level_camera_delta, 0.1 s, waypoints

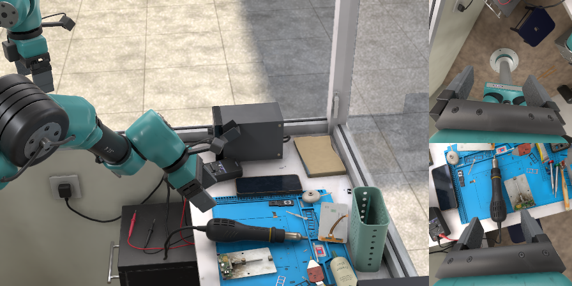R -43 858 1085, 57 82 -3, -1 -3 -100, 72. L -402 621 1192, 0 100 0, 57 0 -82, 94. Camera 1010, -2 56 83, 100 3 0

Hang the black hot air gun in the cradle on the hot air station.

R503539512501501498500 L500500500
